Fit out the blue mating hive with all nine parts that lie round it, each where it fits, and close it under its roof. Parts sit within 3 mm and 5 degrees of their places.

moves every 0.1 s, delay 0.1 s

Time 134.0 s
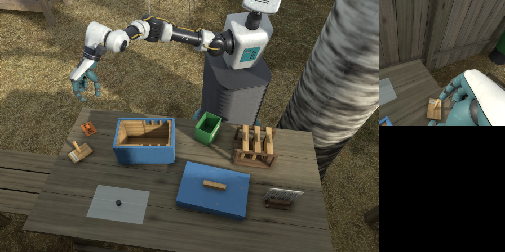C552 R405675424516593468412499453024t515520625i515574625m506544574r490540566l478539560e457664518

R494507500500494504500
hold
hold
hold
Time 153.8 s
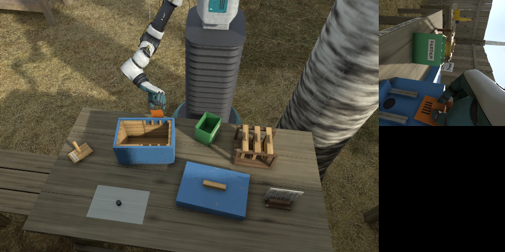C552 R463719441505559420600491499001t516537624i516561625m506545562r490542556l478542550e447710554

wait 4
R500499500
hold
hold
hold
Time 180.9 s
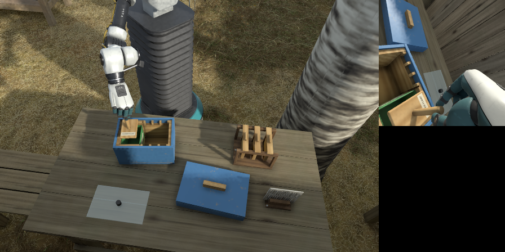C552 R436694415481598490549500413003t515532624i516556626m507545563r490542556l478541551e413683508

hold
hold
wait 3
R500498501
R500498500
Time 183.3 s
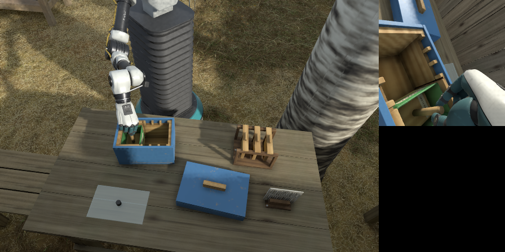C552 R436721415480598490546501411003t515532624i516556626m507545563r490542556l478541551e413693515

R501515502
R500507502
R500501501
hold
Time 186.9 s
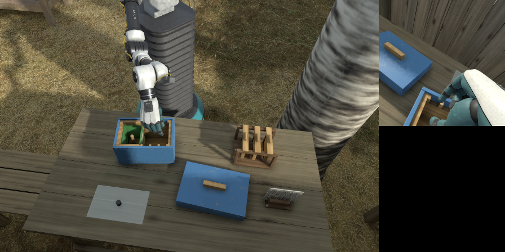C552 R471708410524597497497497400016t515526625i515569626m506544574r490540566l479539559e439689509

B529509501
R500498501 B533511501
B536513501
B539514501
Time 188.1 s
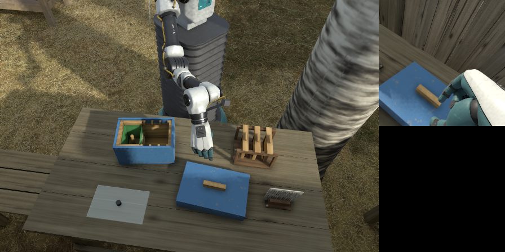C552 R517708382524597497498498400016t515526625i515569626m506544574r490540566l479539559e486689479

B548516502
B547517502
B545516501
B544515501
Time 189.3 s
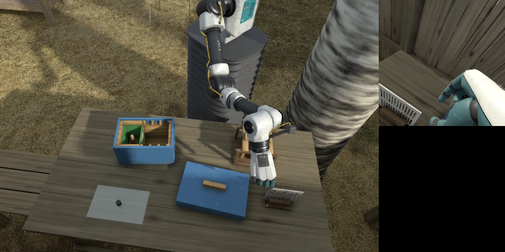C552 R566708353524597497499498400016t515526625i515569626m506544574r490540566l479539559e532689451

B506502500
hold
hold
hold
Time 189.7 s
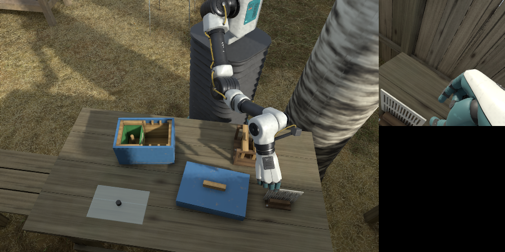C552 R570708351524597497499498400016t515526625i515569626m506544574r490540566l479539559e534689450

hold
hold
R505499501500502499500
R509500501501504497500
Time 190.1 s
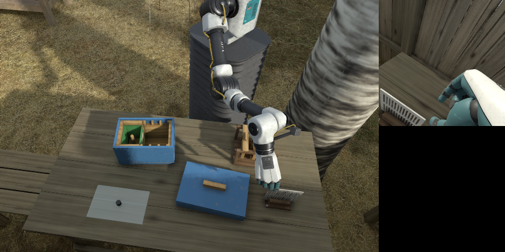C552 R569708351524597497499498400016t515526625i515569626m506544574r490540566l479539559e535689450

R517504501501507494500
R523507500502509491500
R527511500502510490500
R526511500502511490500
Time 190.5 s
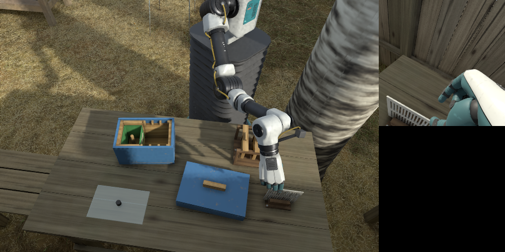C552 R575710351531595497491500400016t515526625i515569626m506544574r490540566l479539559e539689450

R521509501502509492500
R513506501501506495500
R506502501500503497500
hold
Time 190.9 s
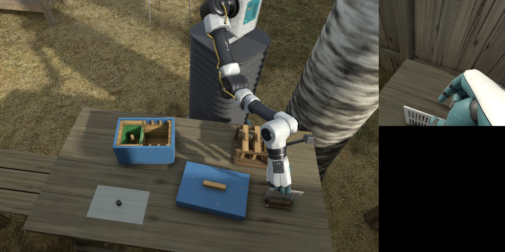C552 R584714350541591495479504402016t515526625i515569626m506544574r490540566l479539559e545689452

hold
hold
R501505503t500505500i500494500
R502512504
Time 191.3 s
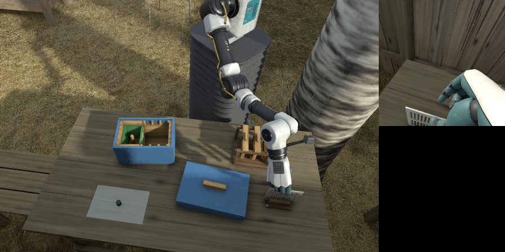C552 R585715350542591494478504402015t515526625i515568626m506544574r490540566l479539559e545689452

R503518504501500500500t500505500i500493500
R502516502t500505500i501493500
R502513502t500505500i501493500
R501508502t500505500i501493500
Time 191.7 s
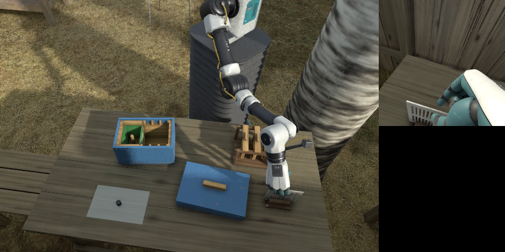C552 R586722350542591495478505403004t515532625i516560626m506544574r490540566l479539559e545691453

R501503502t500505500i501493500
Rt500505500i501494499
Rt500505500
Rt500502499i500497499
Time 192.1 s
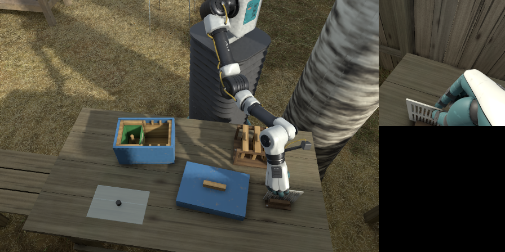C552 R586724351542591495478505403000t515537625i517552626m506544574r490540566l479539559e545691453

Rt501510496i501492497m500500499r500500499l500500499
R500497502t502518493i503484494m500500497r500500497l500500497
R500494502t502523491i503481492l501500497
R500490501m500500497r500500497
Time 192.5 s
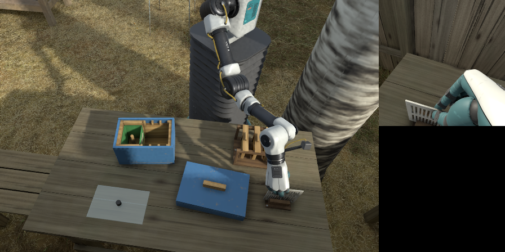C552 R586724351542591495478505403000t515537625i517549625m506544573r490540565l478539558e545691453

R500484501t503523491m500500497r500500497l501501498
R500476501t503521491m500500497l501500498
R500468501i502483492m500500497r500500497l500500498
R500463501m500500497l500500498
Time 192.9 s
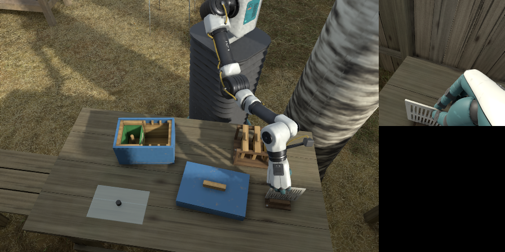C552 R586717351542591495478505403000t516537624i518549625m506544569r490540561l479540555e545690453

R500465502500499500500m500500497r500501497l500500498
R500470502
R500477502i503480491m500500497r500501498l500501498
R499485502
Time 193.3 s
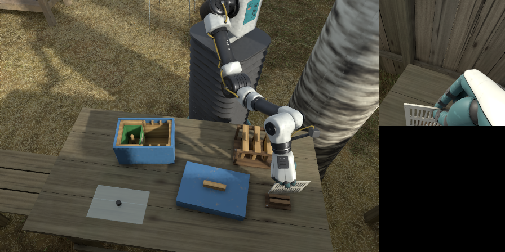C552 R586705351542591495479505402000t515539624i517551625m506544565r490541558l479540553e546686450

hold
Rm500501499r500501499l500501499
hold
hold
Rr499501499 B499503496
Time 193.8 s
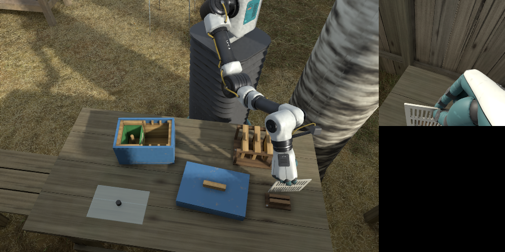C552 R586703351542591496479505402000t515539624i517551625m506545563r490542556l478541551e546685450

B494511484
B489523468
R501495506 B484535453
B481543442
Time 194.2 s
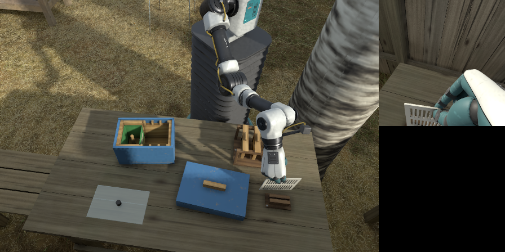C552 R575704355542591493473505404000t515539624i517551625m506545563r490543556l478542551e544686455

B478549435
B479548435
B480546438
Rt505520492 B484538448
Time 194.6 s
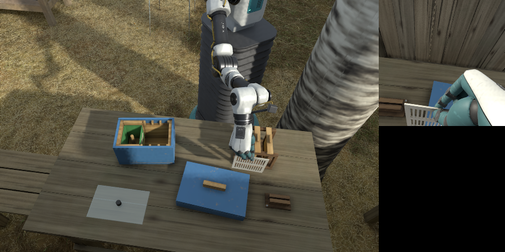C552 R550702376539591485455505411000t515539624i517551625m506545563r490543556l478542551e537686478

B487528462
B493516478
hold
hold
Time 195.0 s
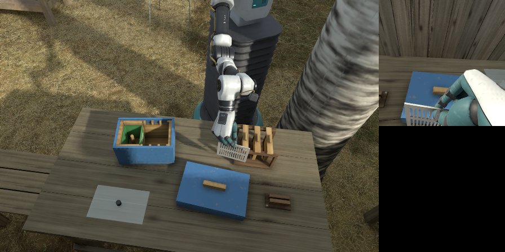C552 R538702388538591481447505416000t515539624i517551625m506545563r490543556l478542551e535685493

hold
hold
hold
hold
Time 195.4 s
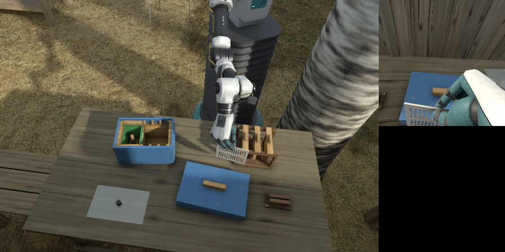C552 R537704386538591482447505415000t515539624i517551625m506545563r490543556l478542551e535685493

hold
hold
hold
hold
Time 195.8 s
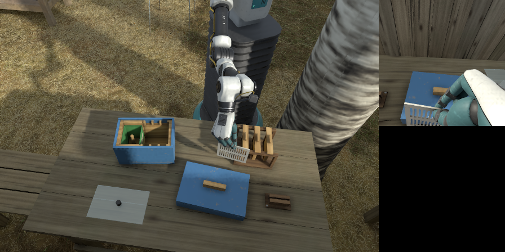C552 R538703387538591482447505415000t515539624i517551625m506545563r490543556l478542551e535685493

hold
R497494503500501500500
R492489505500503500500
R482482508500505500500
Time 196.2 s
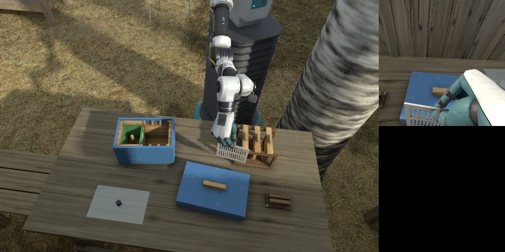C552 R537702387538591481446505416000t515539624i517551625m506545563r490543556l478542551e535685493

R473478511500508501500
R462474514500511501500
R455473516500514501500
R450475518500515501500
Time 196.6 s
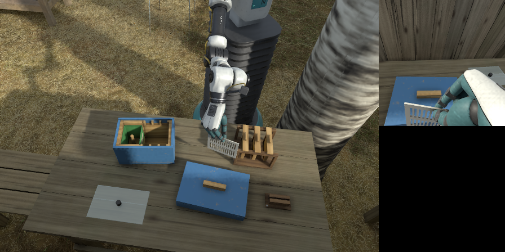C552 R525694391534591477436504423000t515539624i517551625m506545563r490543556l478542551e529686494

R449478518500516501500
R448481518500516501500
R447484519501517501500
R447486519501517501500
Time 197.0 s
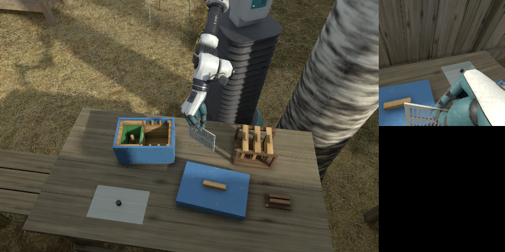C552 R505687397528591470421504439000t515539624i517551625m506545563r490543556l478542551e517685496

R446488519500518501500
R445490519500518501500
R446491519500519501500
R447493519500519501500
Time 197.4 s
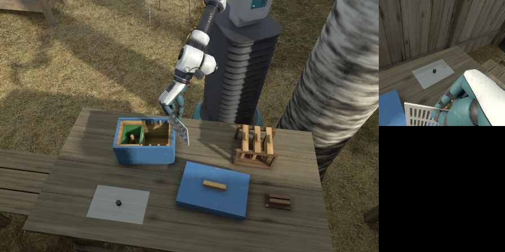C552 R483683404519592465409503459000t515539624i517551625m506545563r490543556l478542551e504682500

R447496519500520501500
R446501519501520501500
R448505519501520501500
R456509516500519501500
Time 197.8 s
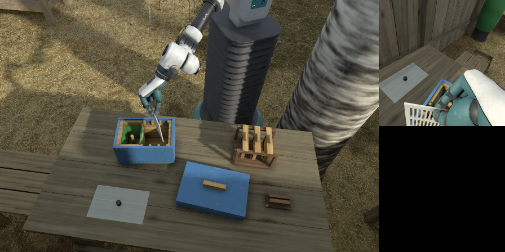C552 R461683411508592461401502485000t515539624i517551625m506545563r490543556l478542551e494679503

R466512513500517502500
R478512509500512501500
R487509506500508501500
R494504504
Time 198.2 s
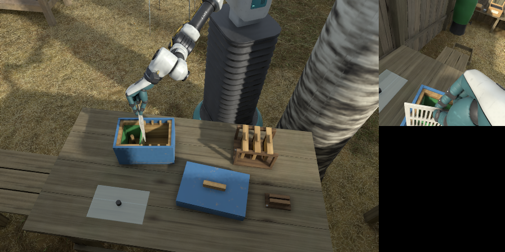C552 R448688415499592461400501505000t515539624i517551625m506545563r490543556l478542551e491677505

hold
hold
hold
R502500501501505502500t506520492
R502501501501509503500
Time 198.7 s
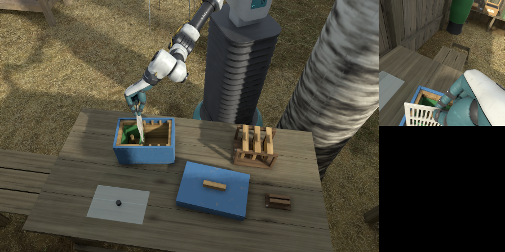C552 R447689416498592461400501507000t515539624i517551625m506545563r490543556l478542551e491678506

R503502501501511504500
R502502501501510504500
R501503502501507503500
R500503502
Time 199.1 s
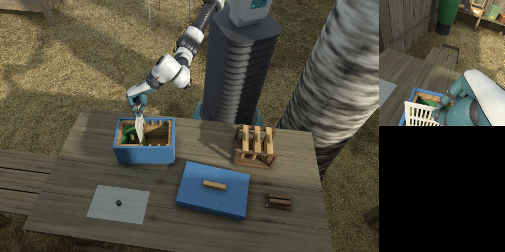C552 R447690415489592463402496520000t516539624i517551625m506545563r490543556l478542551e497678501

R499503503
R500503502
R501501500499500500500
R502499499
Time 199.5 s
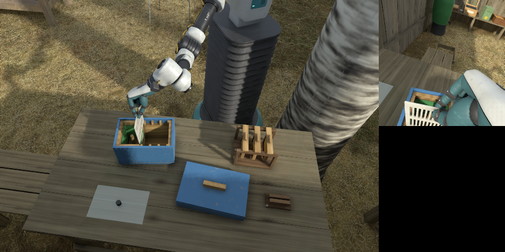C552 R447692416487592464403495523000t516539624i517551625m506545563r490543556l478542551e498679501

R502499500
R501501502
R500505504498500500500
R500506505497500500500
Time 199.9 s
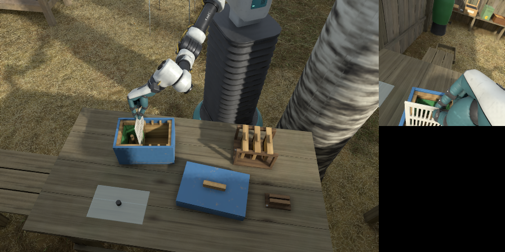C552 R447693415487592463403495523000t516539624i517551625m506545563r490543556l478542551e499679501

R501504505
hold
hold
hold
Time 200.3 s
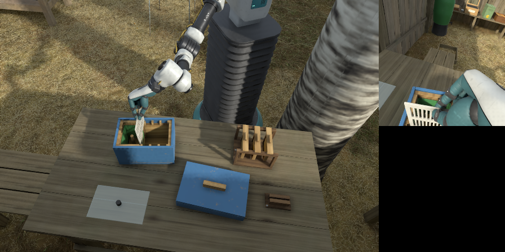C552 R447694416487591460403496523000t517539624i517550625m506545563r490543556l478542551e496681503

R500499503t503520492
R500495503
R500490503
R500486502
R501484502
